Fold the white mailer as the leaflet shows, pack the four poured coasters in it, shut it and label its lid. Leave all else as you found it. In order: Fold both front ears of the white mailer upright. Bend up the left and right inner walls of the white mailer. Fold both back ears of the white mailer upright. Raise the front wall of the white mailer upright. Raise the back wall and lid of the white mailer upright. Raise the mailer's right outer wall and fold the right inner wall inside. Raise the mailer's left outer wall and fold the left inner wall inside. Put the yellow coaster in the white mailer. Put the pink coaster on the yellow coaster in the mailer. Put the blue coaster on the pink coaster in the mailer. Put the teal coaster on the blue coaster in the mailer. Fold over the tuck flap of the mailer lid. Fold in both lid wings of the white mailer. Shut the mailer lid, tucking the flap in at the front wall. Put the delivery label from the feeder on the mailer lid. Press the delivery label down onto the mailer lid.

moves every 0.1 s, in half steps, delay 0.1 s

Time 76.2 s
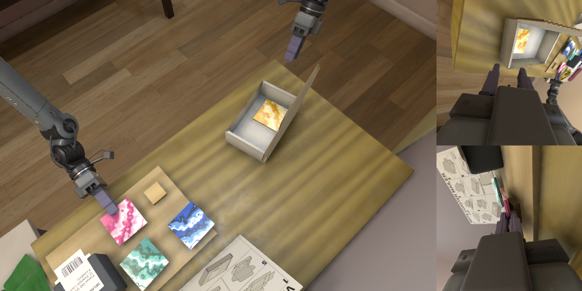C566 R416692282562530428480595522009e362596352 L546665393471585455454447429040e547583491

R498478504
R497448505
R498424512504494502500e440430480
R514418516501486503500e443424466
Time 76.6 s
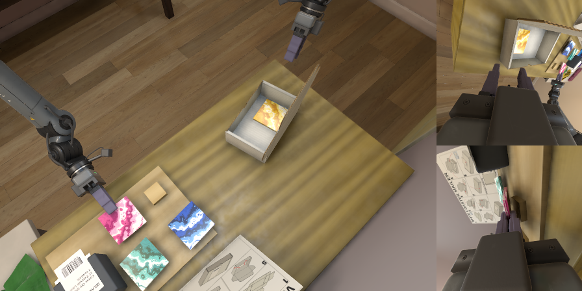C566 R416687283562531428479595523007e357592352 L547665393471585455454447429040e547583491

R561442525500464504500e464442436
R609472534501444507500
R630484536501434507500
R633488538503432508500
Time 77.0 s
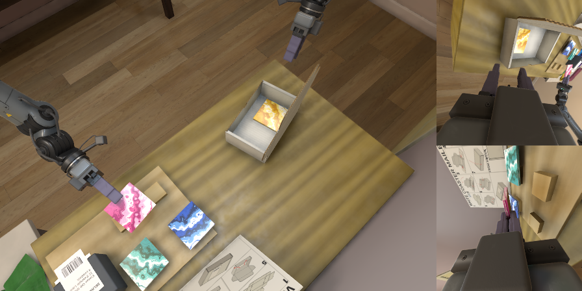C566 R428674288576535446470594518007e349579339 L546665393471585455454447429040e547583491

R633490540502430510500
R630490541500430509500
R627490542502430510500
R623490542502432510500
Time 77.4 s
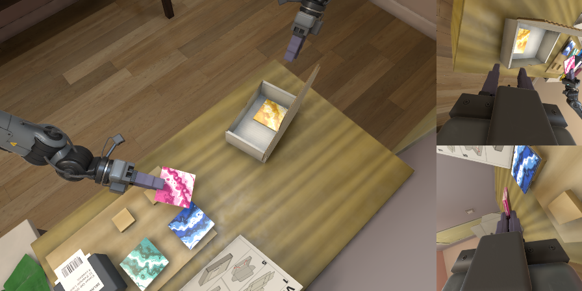C566 R457672297591541490459591500007e357576313 L546665393471585455454447429040e547583491

R618490537502432510500e584526431
R613490539502434510500e590548457
R610488549499440511500e600554464
R605490562497448510500
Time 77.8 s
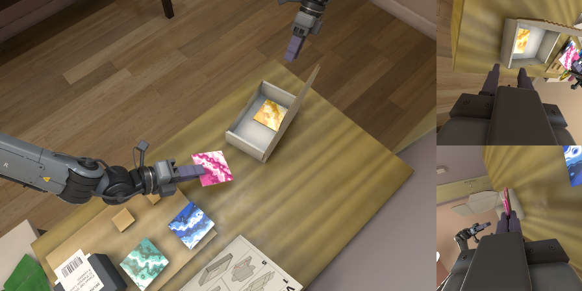C566 R482670306581547535458588479007e374582298 L546665393471585455454447429040e547583491

R596494575495458509500
R589500585495466509500
R582512590494472508500
R577522590495478506500
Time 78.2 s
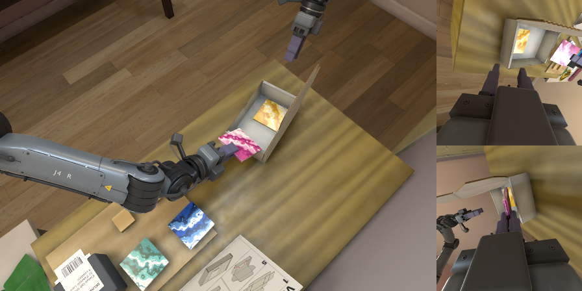C566 R503669322562554557461584463007e397592294 L546665393471585455454447429040e547583491

R574530591495482504500
R571534589495484504500
R569536588494486503500
R565536584494488503500
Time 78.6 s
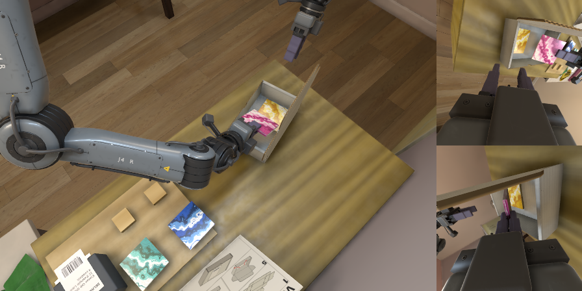C566 R520675342551558564464581454007e417602300 L546665393471585455454447429040e547583491

R551536567496490503500
R535536545499494502500
R518530525
R509522514
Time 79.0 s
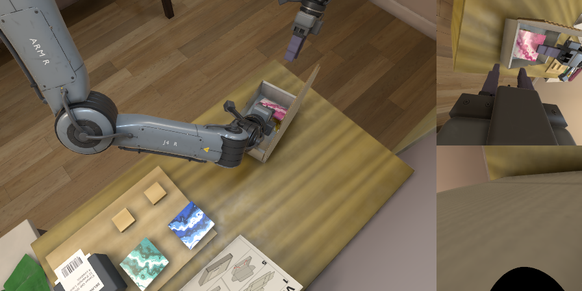C566 R531684357544561566466579449007e434607309 L547665393471585455454447429040e547583491

R502514505
R502504501
R500502500497500501500
hold
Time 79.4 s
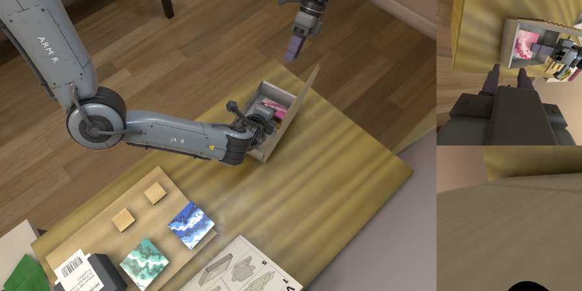C566 R533686359545560566466580450007e437607311 L546665393471585455454447429040e547583491

hold
R499504497498500499540
R499504497498500499540
R499504497499502502540
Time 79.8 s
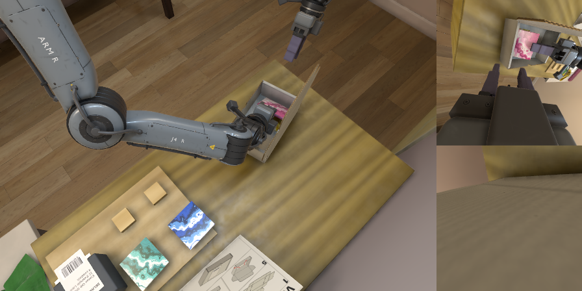C566 R533686359544561566467580449007e437607311 L546665393471585455454447429040e547583491

R498504499497502501540
R500502500498500499540
R500500500500500500540
R501500498500500500540
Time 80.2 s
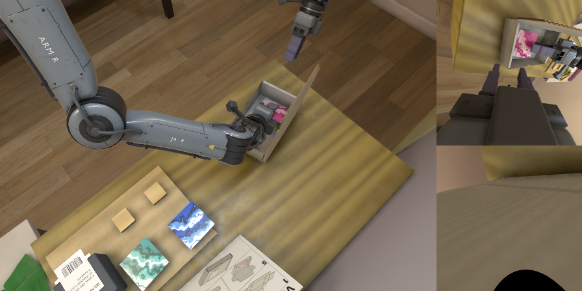C566 R532687359544561566466579449043e437607311 L546665393471585455454447429040e547583491

R500500500500500500537
hold
hold
hold
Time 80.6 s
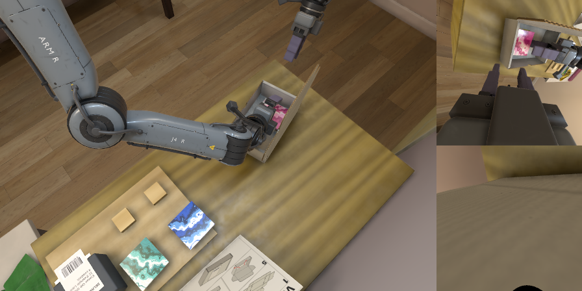C566 R533687359544561566466579449094e437607311 L546665393471585455454447429040e547583491

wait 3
R500502500
R498504499
hold
R501504498
R501504498
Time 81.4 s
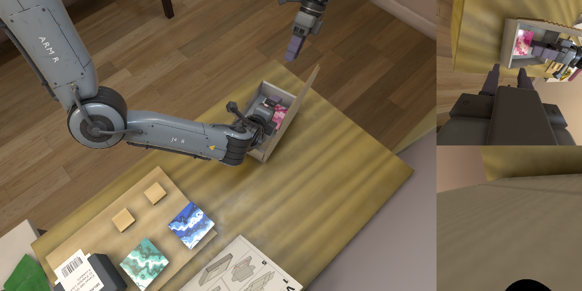C566 R532688359544561566466579449094e437607311 L546665393471585455454447429040e547583491

hold
hold
R493494492497500501500e491494486
R486484479496500503500
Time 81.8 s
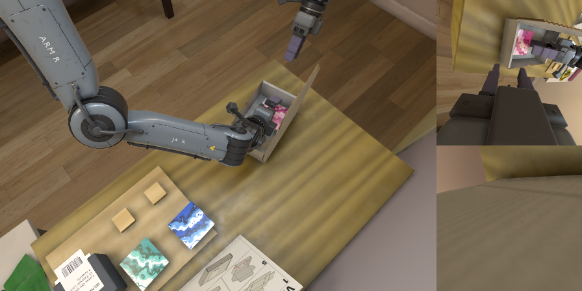C566 R532688359544561566466579449094e437607311 L546665393471585455454447429040e547583491

R476464465497502501500
R468444458500506500466
R454428446503512499500
R444420435505518496460
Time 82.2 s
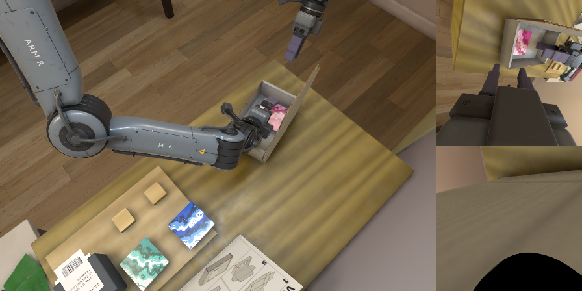C566 R528680352545562564464578449094e429605305 L547665393471585455454447429040e547583491

R434436427507524495460
R431460425509528491468
R431488425511534488500
R431508425511540488484e394466508
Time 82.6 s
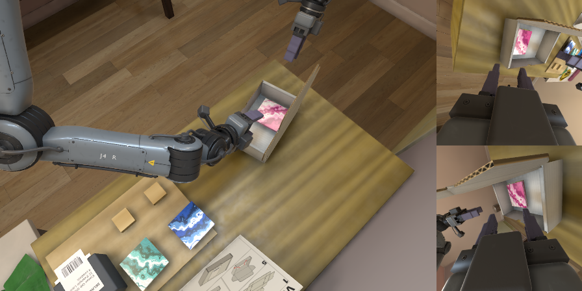C566 R514667337558558557460582459048e404598298 L546665393471585455454447429040e547583491

R435518430506548488500
R440520433503558486500
R442524438502566488500
R444524439501572489500
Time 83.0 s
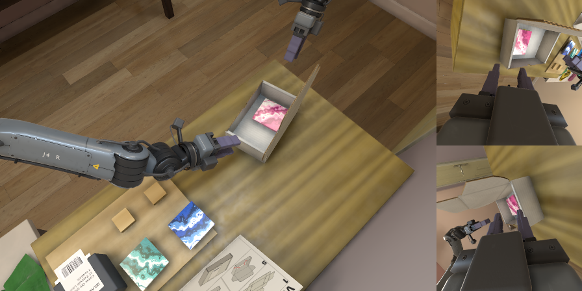C566 R500669321580549535456587478032e382592303 L546665393471585455454447429040e547583491

R443524436498574490500
R439524436498574490500
R437524435498574490500
R434524436498576490500e487534620
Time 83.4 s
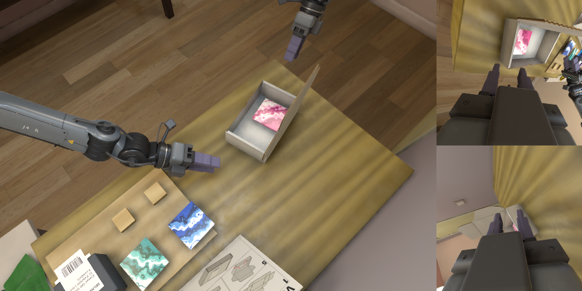C566 R487674308590542489458591502032e368595323 L546665393471585455454447429040e547583491

R430526439498574490500
R434528445500568491500
R454540462500548496500
R477550483499526497500
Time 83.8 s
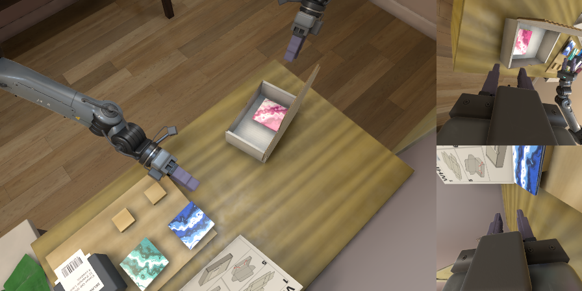C566 R473679294575536444471593521032e367602347 L546665393471585455454447429040e547583491

R492534494498512499500
R496514498
R498504499
hold
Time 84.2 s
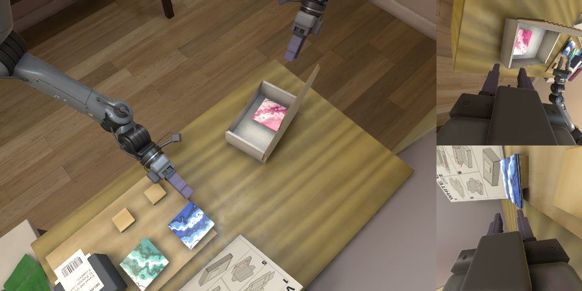C566 R470686292568534435475594523032e373606353 L547665393471585455454447429040e547583491

hold
hold
R498498499504502502505
R496500498507504504500
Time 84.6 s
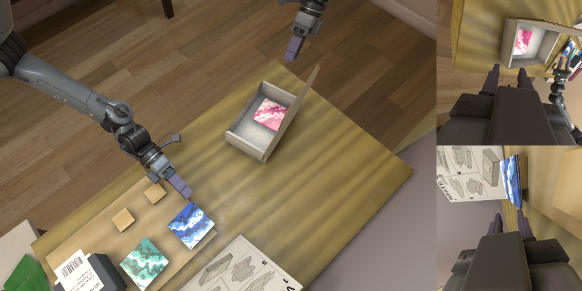C566 R469686292568535435474594523032e373606353 L546665393471585455454447429040e547583491

R498520495
R506540492
R511532492
R508514493
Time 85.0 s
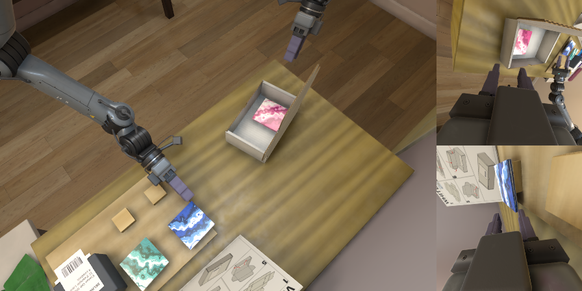C566 R470690291566538435473593527037e376607353 L546665393471585455454447429040e547583491

R508506489
R516506483
R517502484
R513502489
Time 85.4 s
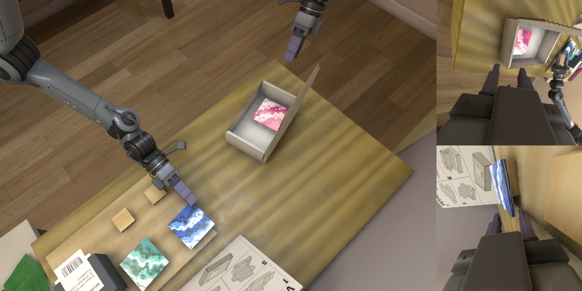C566 R472692288566538435473593526037e379609352 L546665393471585455454447429040e547583491

R508502493
R505502494500500500463
R505502496
hold
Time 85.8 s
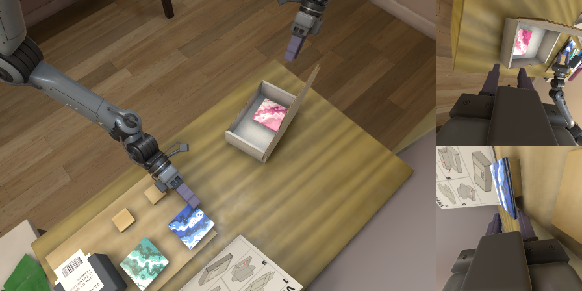C566 R473692287566538435473592527037e380610351 L546665393471585455454447429040e547583491

hold
hold
hold
hold
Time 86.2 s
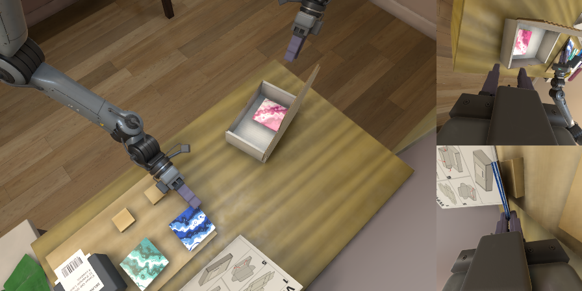C566 R475692286566537435474593526008e381610351 L547665393471585455454447429040e547583491

R495506504504500502500
hold
hold
R495478506e477486492
R494446508
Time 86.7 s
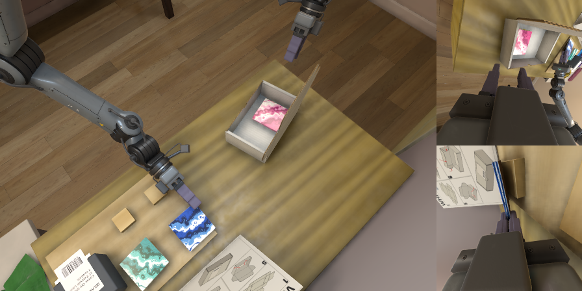C566 R475692286567536435474593525007e381610351 L547665393471585455454447429040e547583491

R493420510500494500500
R495418518499482502500
R509442534498460504500
R524470544500442504500
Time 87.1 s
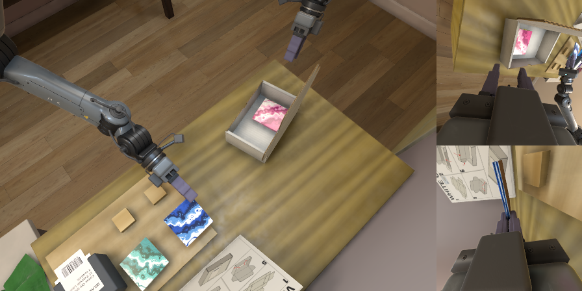C566 R473677289570539440471592526007e369602348 L547665393471585455454447429040e547583491

R531486552502432505500e476450386
R530490554502428505500e494450377
R526490554500428504500e512454382
R523490555501428507500
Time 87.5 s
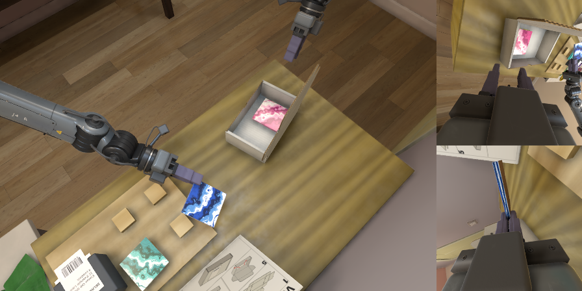C566 R479672300588542478459591509007e363591326 L546665393471585455454447429040e547583491

R523492555501428507500
R522490552501428507500
R523490555501432507500
R530490559498436508500
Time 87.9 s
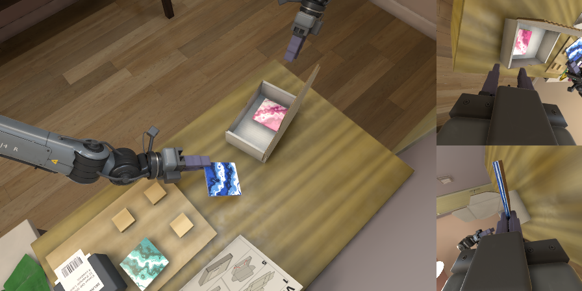C566 R484670312585547526456588485007e371584304 L546665393471585455454447429040e547583491

R547494570497446510500
R565498579495456509500
R574506588495466506500
R577516590495474506500
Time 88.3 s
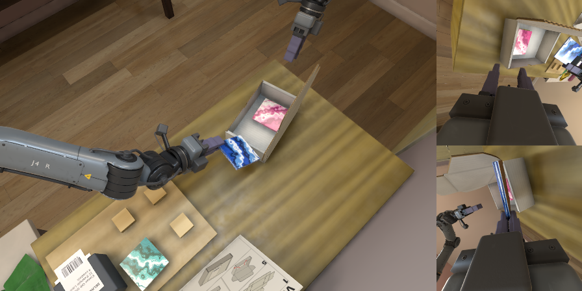C566 R494669328564553556460585466007e387589296 L546665393471585455454447429040e547583491

R576524592495478504500
R574532591496482503500
R572534592496482503500
R567534587497484501500
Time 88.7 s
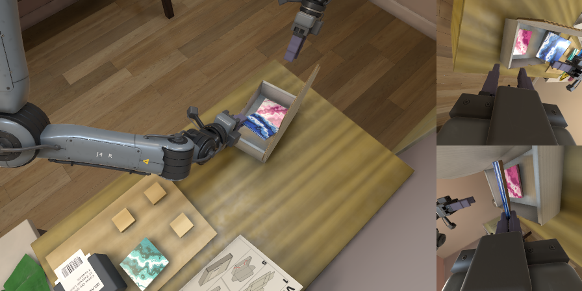C566 R510674348552557564464582457007e407601301 L547665393471585455454447429040e547583491

R552536568497490501500e578524532
R534538547497494501500
R520530526
R510522515
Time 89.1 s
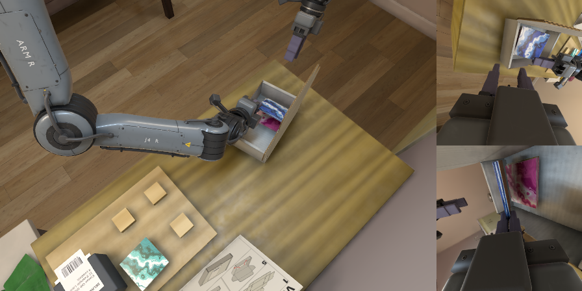C566 R522682363545558567467581452007e424607308 L547665393471585455454447429040e547583491

R503512504
hold
hold
R498502499499500502540
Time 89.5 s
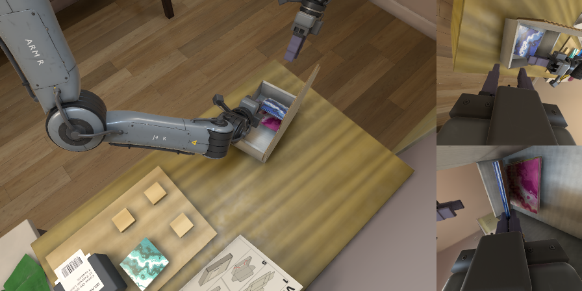C566 R523685365545558568468582452007e427608310 L546665393471585455454447429040e547583491

R501504498499500502540
R500504500499500502540
R500504500497500501540
R498504499497500501540
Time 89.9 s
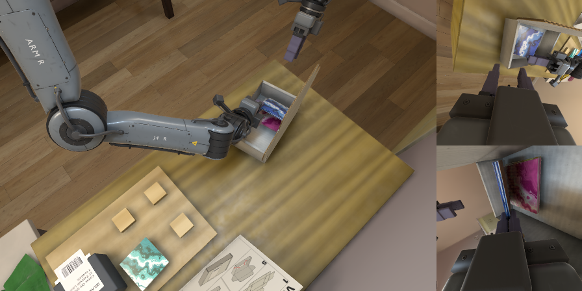C566 R523685365545558568468582452011e427608310 L546665393471585455454447429040e547583491

R500500500500500500540
R500500500500500500540
R500500500500500500540
R500498500500500500540
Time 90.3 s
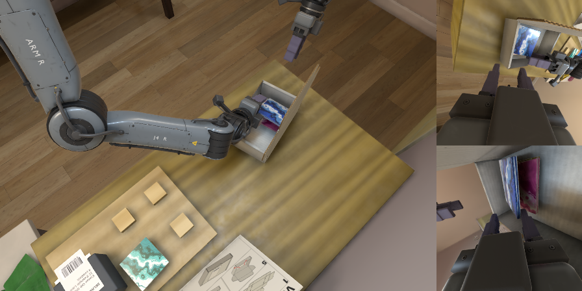C566 R523686365545558568468581452050e427608310 L546665393471585455454447429040e547583491

R500498500500500500537
R500500500
hold
hold
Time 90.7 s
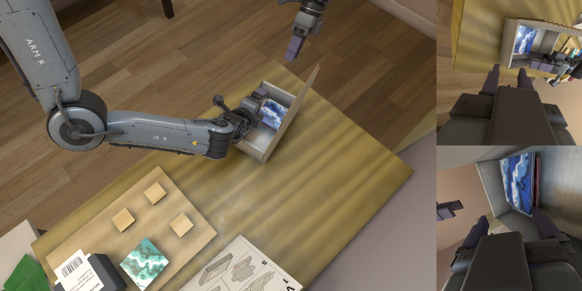C566 R523686365545558568468581452094e427608310 L546665393471585455454447429040e547583491

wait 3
R501502498
hold
R500502500
R498502499
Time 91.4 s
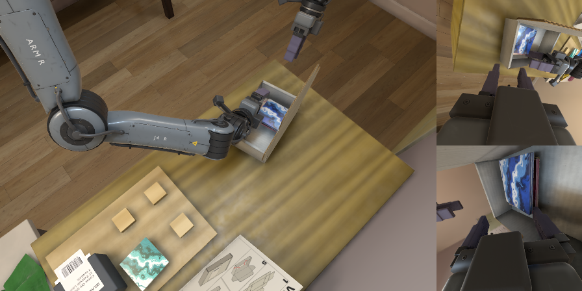C566 R523686365545558568468581452094e427608311 L546665393471585455454447429040e547583491

hold
hold
hold
R494496490497500501500
R488488480496502503500
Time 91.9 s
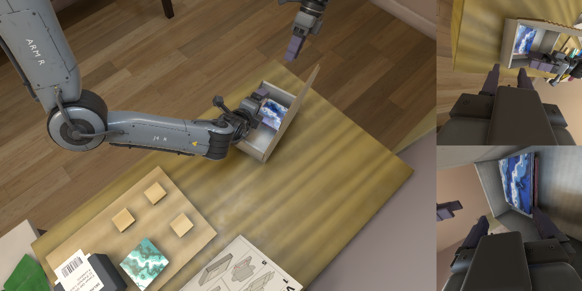C566 R523686365545558568468581452094e427608311 L546665393471585455454447429040e547583491

R479468471
R472450463500504500466
R459434449503512499500
R446428440505520496460
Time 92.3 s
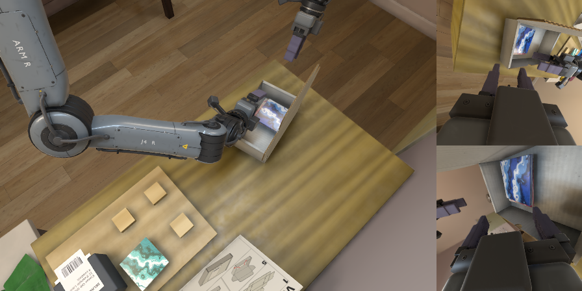C566 R519680359546560566466580451094e420606306 L547665393471585455454447429040e547583491

R439442434505524494460
R440462433508528493470
R439486432509532491500
R434506427507538490500e403456504
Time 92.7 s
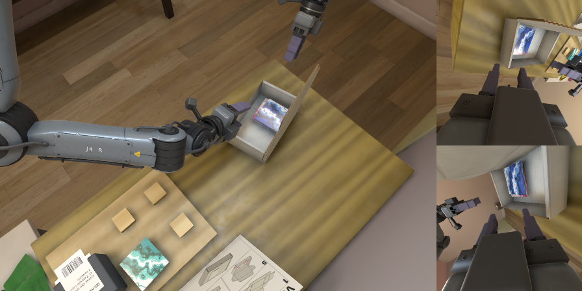C566 R507667345559555559461583461047e397597300 L546665393471585455454447429040e547583491

R430514418505546491500
R426516409504552493500
R420516402501556494500
R419518397498560495500
